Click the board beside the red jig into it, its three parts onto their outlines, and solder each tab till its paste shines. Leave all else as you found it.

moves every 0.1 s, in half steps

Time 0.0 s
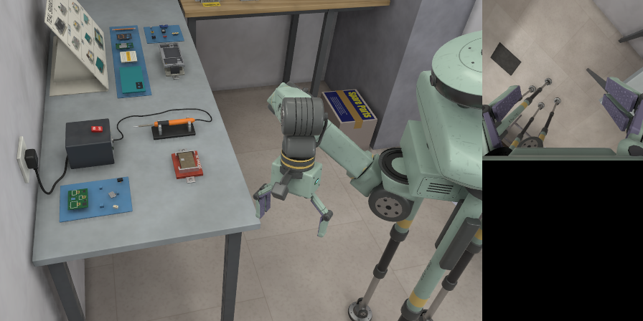C543 R537684403504598483415512550120e543672490

hold
R500496500
R500486500e500486500
R500474500e500474500
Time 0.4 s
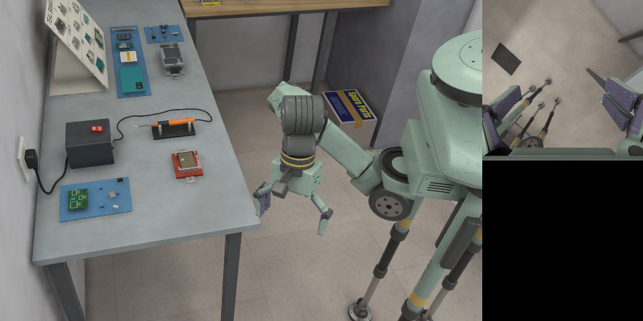C543 R537682403504598483415512550120e543671490

R500462500e500462500
R500454500e502456498
R500446500e502452496
R502452500e500454498
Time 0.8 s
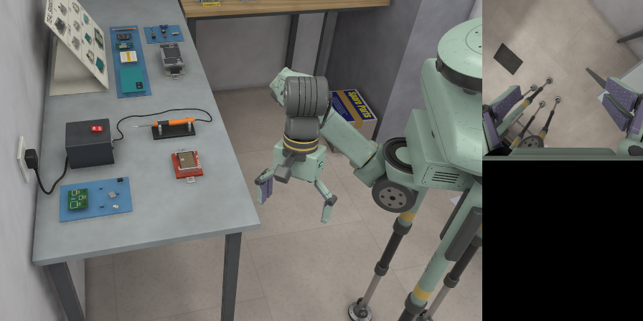C543 R537672403504598483415512550120e544662489

R500456500e500456500
R500460500e500458502
R500458500e500458500
R500458500e500458500
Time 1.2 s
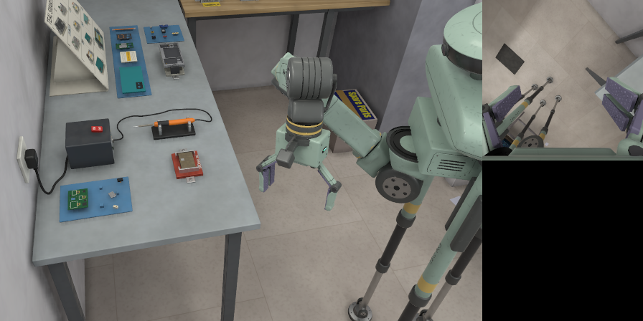C543 R538663403504598483415512550120e544653489

R500458500e500458500
R500458500e500456500
R500458500e500458500
R500460500e500460500
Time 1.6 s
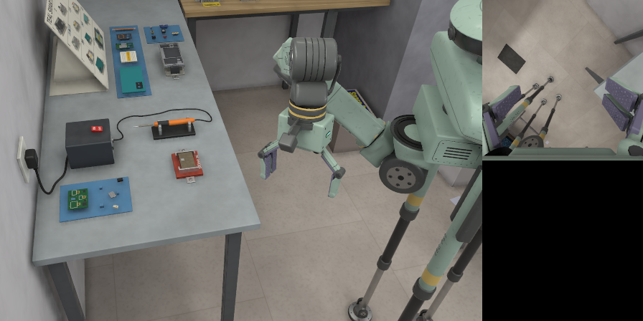C543 R537654403504598483415512550120e544644489

R500460500e500460500
R500462500e500460500
R500462500e500460500
R500468500e498464502
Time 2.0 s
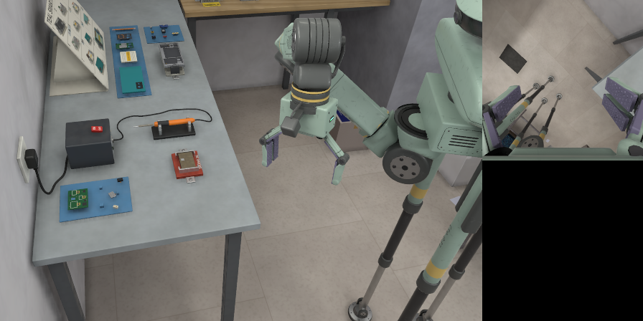C543 R538646403504598483415512550120e544636489

R500480500e496474504
hold
hold
hold
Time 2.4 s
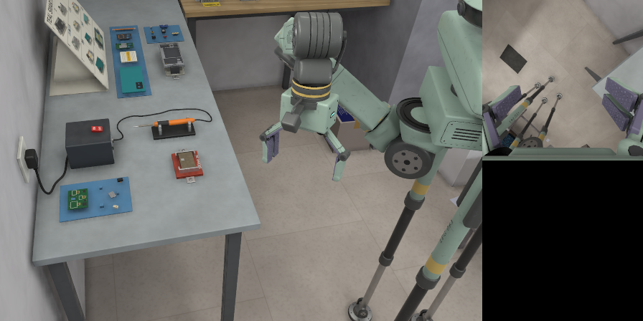C543 R537645403504598483415512550120e543633490

hold
hold
R500498500 B501500501
B509498509
B521495521
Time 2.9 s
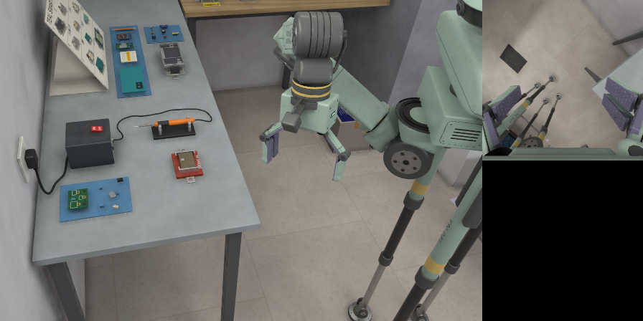C543 R537644402504598483414512549120e542632489

B535491534
B548489546
B556488554
B561487559
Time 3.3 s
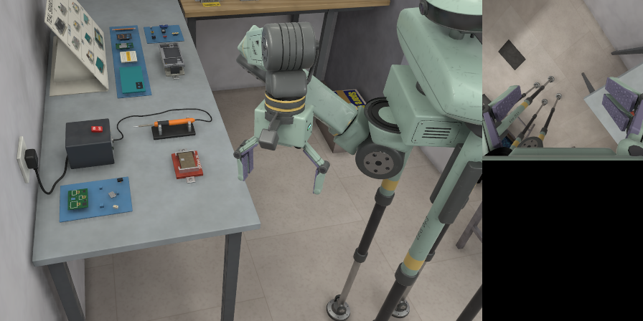C543 R525644391506598484408512537120e521632479

B563487562
B561487559
B555488554
B549489548
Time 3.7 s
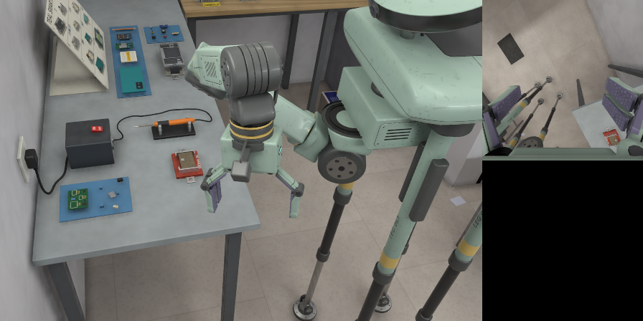C543 R513645375509598485403512521120e494632461

B537492537
B525495524
B510498511
hold
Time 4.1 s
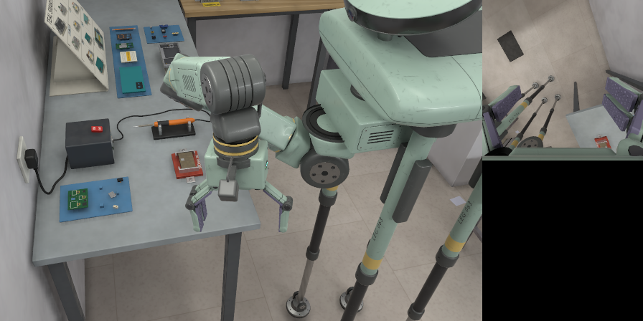C543 R510645368510598486402512515120e483632450

hold
hold
hold
hold
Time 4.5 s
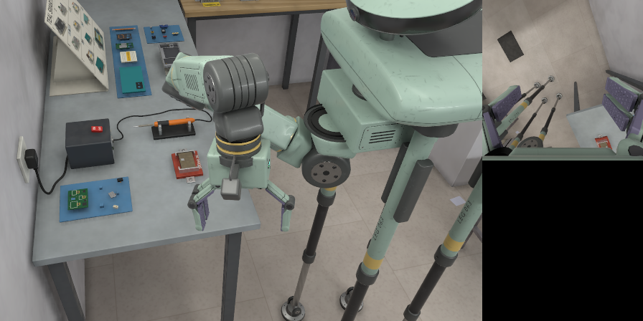C543 R510644368510598486402512515120e483632451

hold
E493506
E471525
E438552
E409576
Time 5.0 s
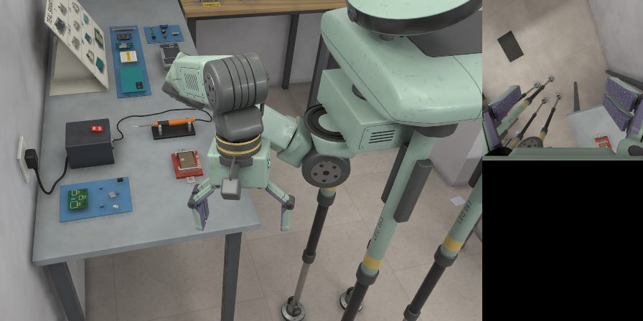C543 R510644368510598486402512515120e483632451

E395587
E403581
E431558
hold
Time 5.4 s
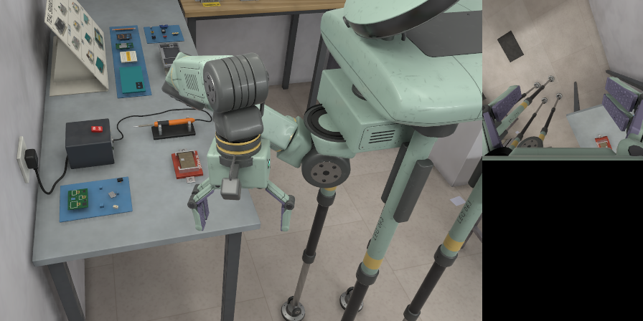C543 R510644368510598486402512515120e483632451

hold
hold
hold
hold
hold
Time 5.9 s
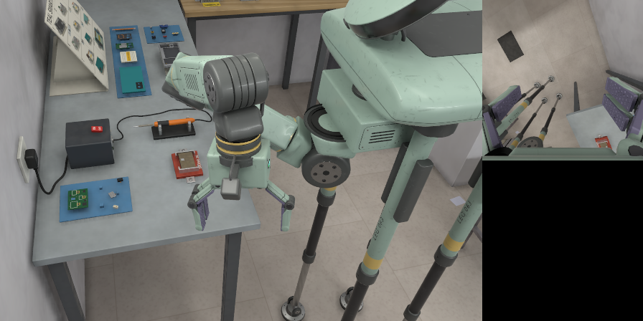C543 R510644368510598486402512515120e483632451

R494502509501508508460
R484506521503516518460
R464510545505524526460
R446516567504528530460
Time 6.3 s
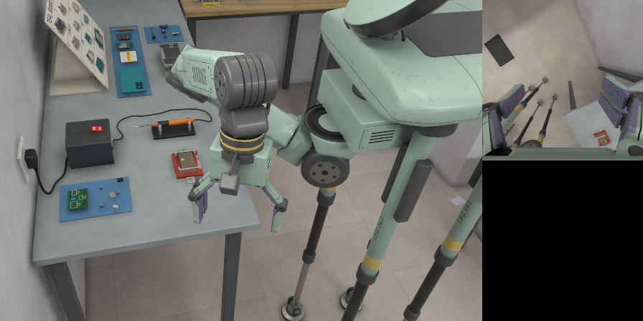C543 R506646373498599487403501525108e485630456

R431522588502530530460
R425524598501528528460
R420526603499526525460e511532604
R422526602498526521460e518538605
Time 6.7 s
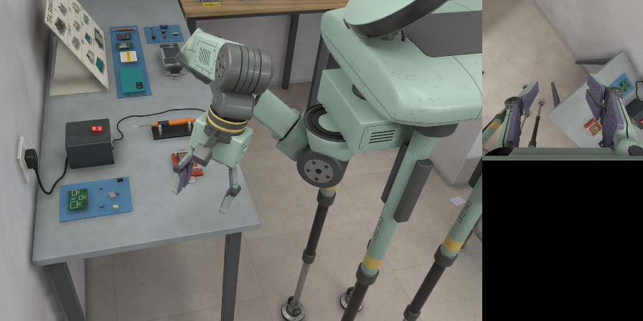C543 R491651393475596490412482544072e488633478

R424526602495524519462e540526615
R424526604495522517500e548528613
R424526604495522515500e561524609
R422528602494522513500e561530598
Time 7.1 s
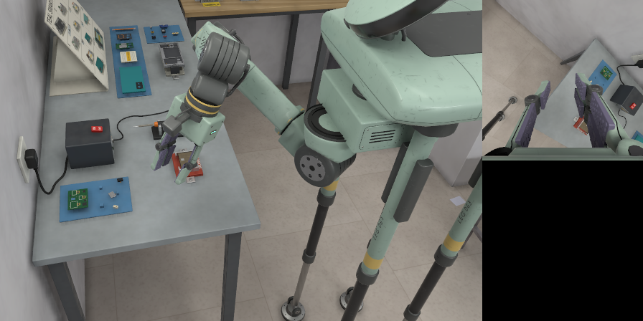C543 R475656414462592491424474559035e497639501

R423528600494520513500e555542587
R423528600492518512500e566536581
R424530602492520510500e567538573
R424530604491520508500e555550563
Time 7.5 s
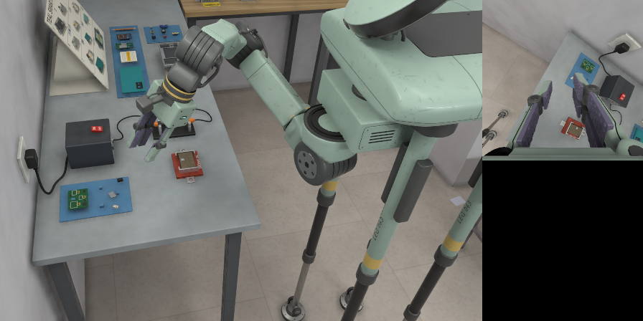C543 R459662435454588492435472571034e510647519

R424532602489518506500
R423532600489518506500
R423534600489520504500
R425532600489518504500
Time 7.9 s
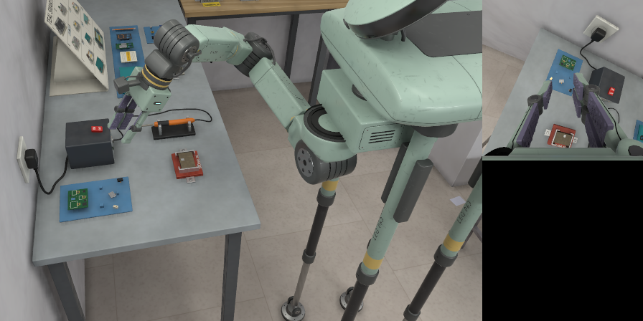C543 R443669457449586491446476581034e518660528

R424536602488518502500
R423538600488520500500
R425540598487520498500
R426542595485520497500
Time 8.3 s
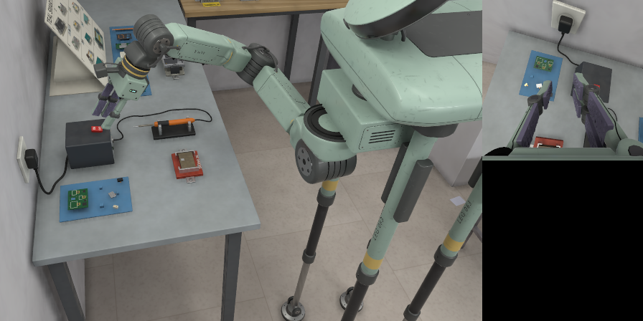C543 R427677478448585491458484589034e521669531

R432544590485520495500
R438544581484520493500
R452540560487518494500
R467536541489514494500
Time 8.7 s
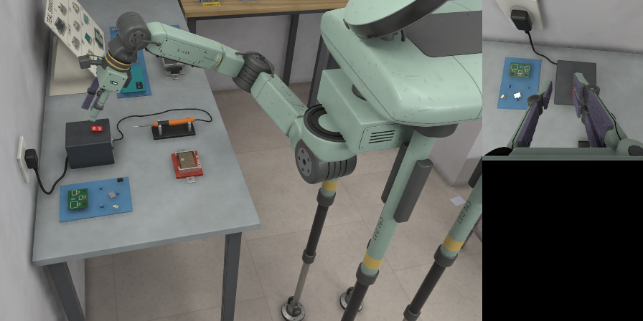C543 R414686495451586488470496595034e519675531

R480528522493510497500
R489520508
R496510501500502500500
hold
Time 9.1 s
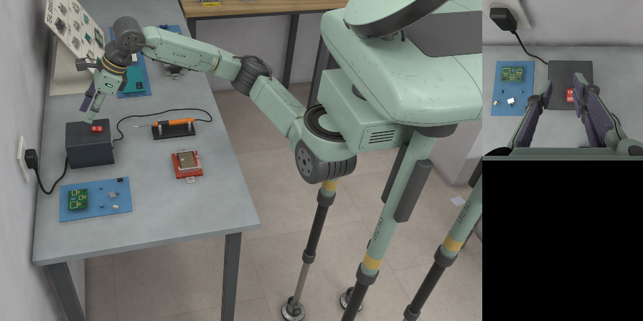C543 R412690498452587487474500597034e519677530

hold
R496512503500500500466
R491524506
R489532508
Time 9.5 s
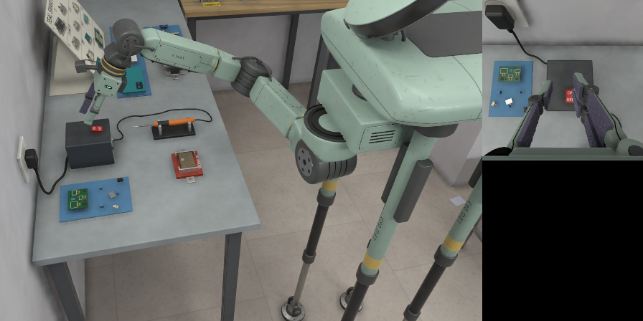C543 R411693499452587487474500597030e518678530

R489532508
R489530508e498522498
R491530508e498520498
R494526503500502500500e498516498
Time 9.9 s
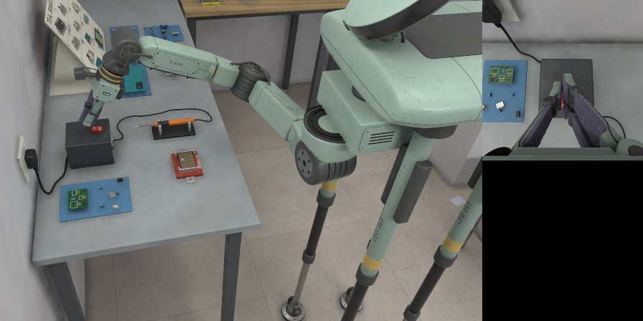C543 R409699500452587487474500597000e518682530

R498520502e502516500
R500518500e504514501
R500516500
R500516500
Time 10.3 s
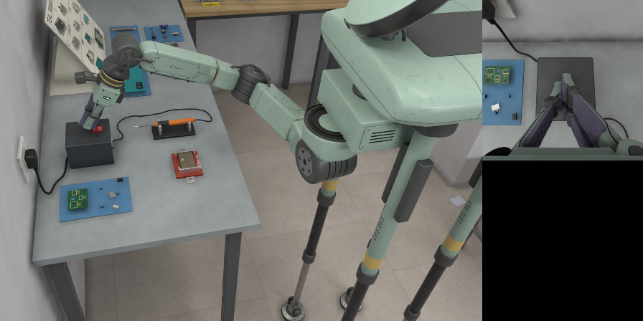C543 R408702501451586488475500597000e518684530

hold
hold
R500518500
R500522500
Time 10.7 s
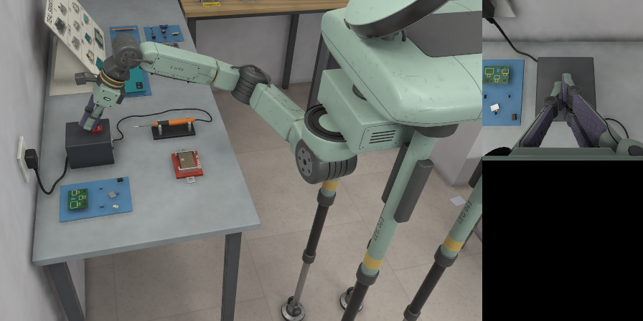C543 R408702500451586488475500597000e519685530

R500524500
hold
hold
R499504496499502496500
R498484490500506498500
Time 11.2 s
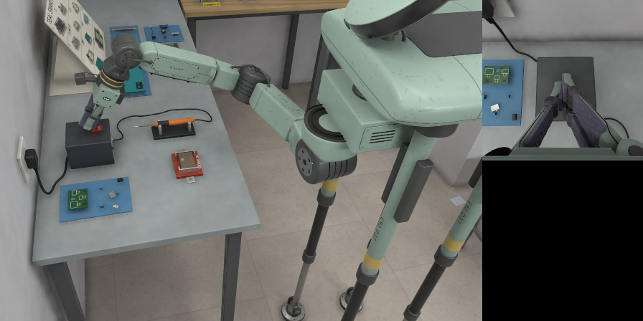C543 R408702500452587488476500597000e518684530

R499464476496522503500
R499452462493542507540
R498460445492554510540
R497476431487560508540
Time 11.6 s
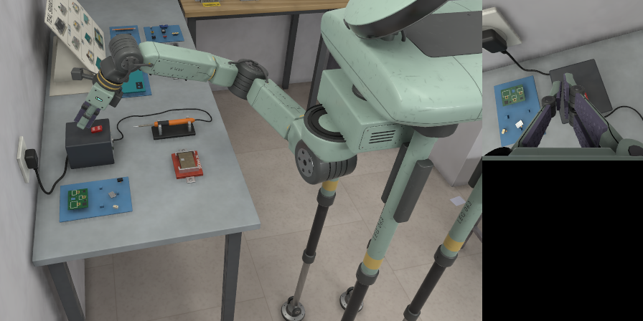C543 R408694491445584500506504600007e516679529

R498492425480562504540
R497504421475564499540
R497516421474562491540
R499524421472560483538
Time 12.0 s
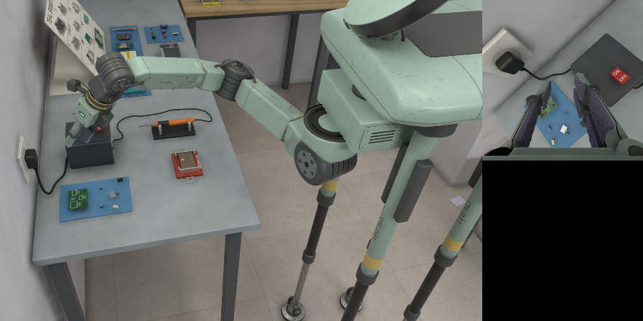C543 R408695475450586510549519585042e506676522

R500534427471558477500
R502540433472556473500
R503548440474554468500e447488445
R502552445475550464500e455470447
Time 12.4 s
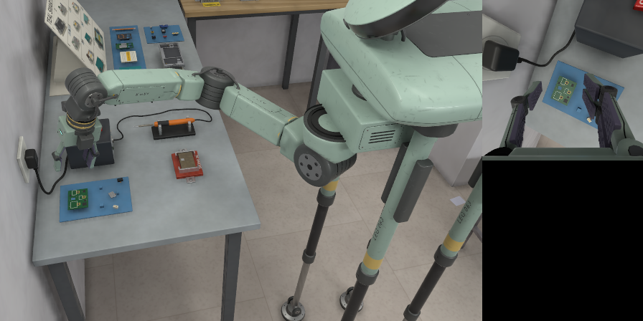C543 R408704461473596508582518555066e493675511

R502554457479546463500e462478452
R502554467483540466500e467492455
R502550477489532474500e475496466
R502542487492522481500e481504475
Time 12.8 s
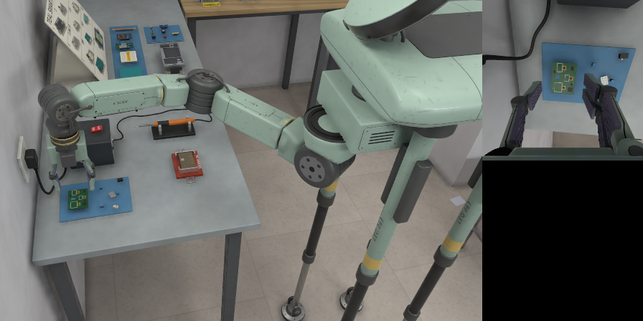C543 R408715455497600501596503529066e486672501

R501532494496512489500
R502524498
R500512500
R500504502500500500500
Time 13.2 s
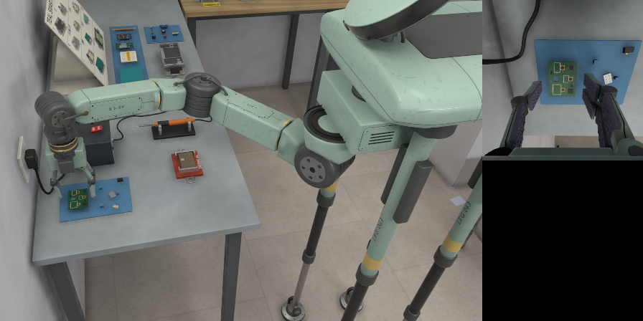C543 R409719454500600500597500526066e485674500

hold
hold
hold
R500510500
R498522500
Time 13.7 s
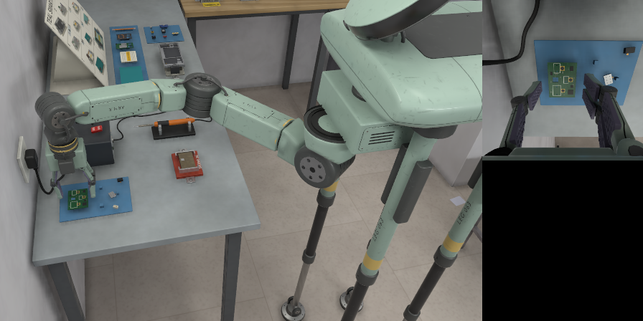C543 R409720454500600500597500526066e485674500

R498526502
R498522500
R500516500
R500512500
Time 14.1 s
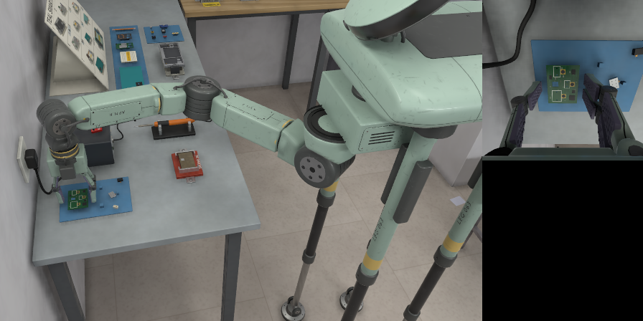C543 R408724454500600500597500526066e485676500

hold
hold
R500500500498502502474
hold
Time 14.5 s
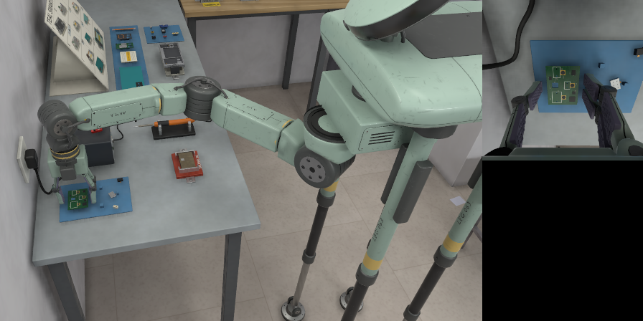C543 R408725455499600500597501525063e485677500

R500500500500500500500
hold
hold
hold
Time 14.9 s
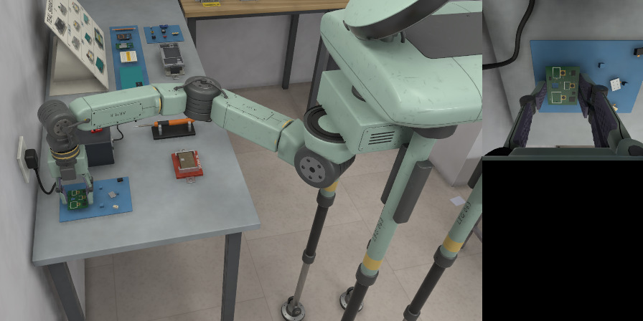C543 R408725455500600500597500525050e485677500

hold
hold
hold
hold
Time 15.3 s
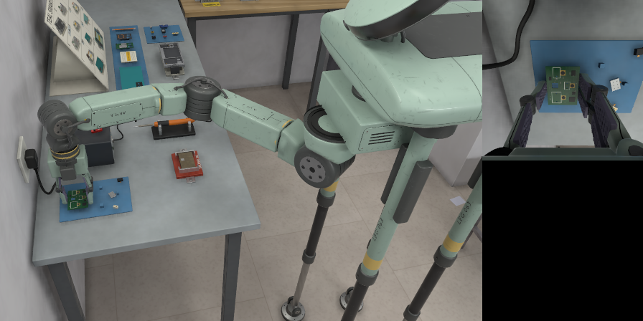C543 R408725455500600500597500525050e485677500

R509484504501500506500
R521468512503500514500
R537458526506500529500
R556460536508500543500
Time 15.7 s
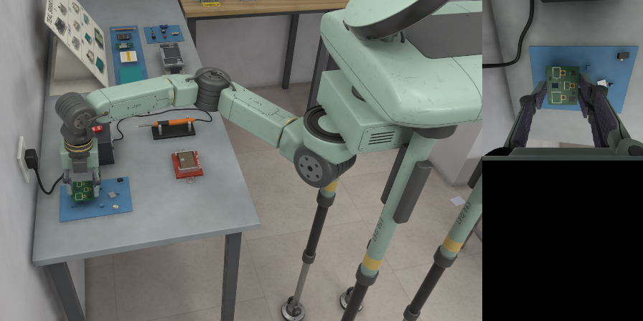C543 R414719458484599503596514526049e491675508

R580462548509500549500
R598466557509500547500e627508602
R610472563507500537500
R612480564504500524500
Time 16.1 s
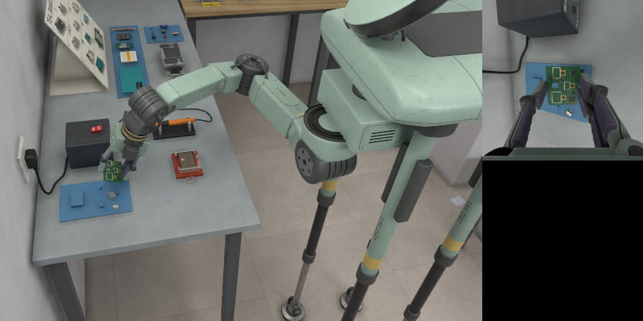C543 R434712470454588509586542527049e517675529

R614488564
R612492562499500496500
R614500564496500478500
R614508564493500465500
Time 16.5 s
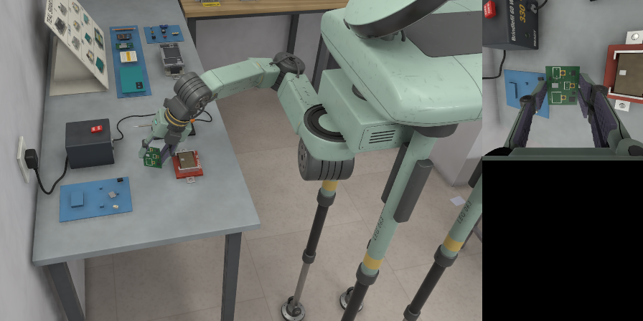C543 R458711483459591508589538527049e543678539

R604516558491500453500
R588520546490500447500e537470503
R563522533490498449500e514450499
R536520518493498461500e496462499
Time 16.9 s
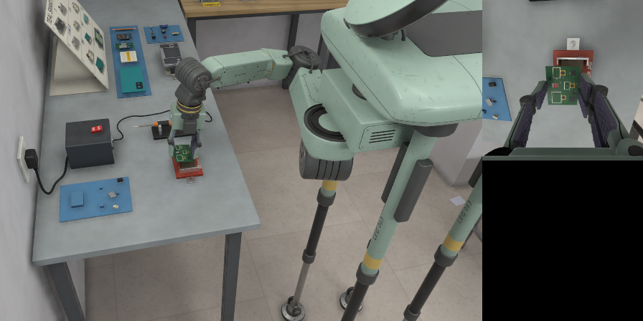C543 R474715492491600501596509526049e554673540

R520520510495500474500
R509516504498500488500
R504510501499500494500
R502504500500500498500
